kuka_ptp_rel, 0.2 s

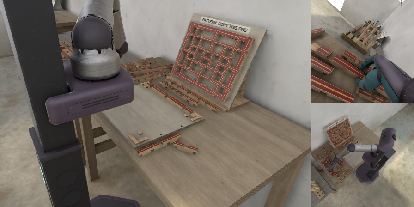R joints -59 69 -6 80 -64 -31 42, 339 569 840, 0 20 -98, 1 98 20, 32, tips 16 23 124, 23 70 126, 6 70 124, -10 40 66, -21 39 60. Torso joints 782. Base. Camera -179 -649 1377, 50 71 -50, 82 -57 3

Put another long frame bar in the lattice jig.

PTP_REL {A1 0.04, A2 0.20, A3 0.02, A4 -0.17, A5 0.02, A6 0.00, A7 -0.04}
GRIP(22.9)
SET_thumb({thumb_x -0.9, thumb_y 5.3, thumb_z -0.1})
SET_index({index_x 0.0, index_y -7.1, index_z -1.0})
SET_middle({middle_x 0.0, middle_y -4.1, middle_z 0.0})
